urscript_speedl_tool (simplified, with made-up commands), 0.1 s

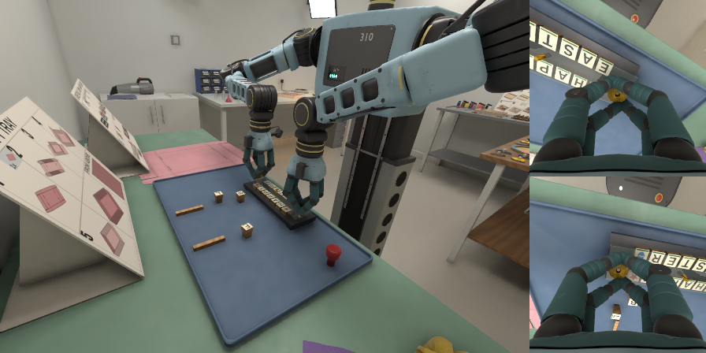R -4 314 666, 0 100 0, 69 0 -73, 0, tips 20 0 127, 19 7 132, -19 6 131, -19 1 126. L 107 314 493, 0 100 0, 86 0 -51, 0, tips 19 -1 127, 19 -7 133, -19 1 127, -19 8 133. Base. Camera 374, 2 44 90, 100 -6 0

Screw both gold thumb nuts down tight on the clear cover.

right: speedl(in_tool([0.000, 0.000, 0.000, 0.00, 0.00, 0.00]), a=5)
right: rq_move(255)
right: set_thumb([0.000, 0.000, 0.000])
right: set_index([0.000, 0.000, 0.000])
right: set_middle([0.000, 0.000, 0.000])
right: set_ring([0.000, 0.001, 0.010])
left: speedl(in_tool([0.000, 0.000, 0.000, 0.00, 0.00, 0.00]), a=5)
left: rq_move(254)
left: set_thumb([0.000, 0.000, 0.000])
left: set_index([0.000, 0.000, 0.000])
left: set_middle([0.000, 0.000, 0.000])
left: set_ring([0.000, 0.000, 0.000])
set_base([0.000, 0.000, 0.00])
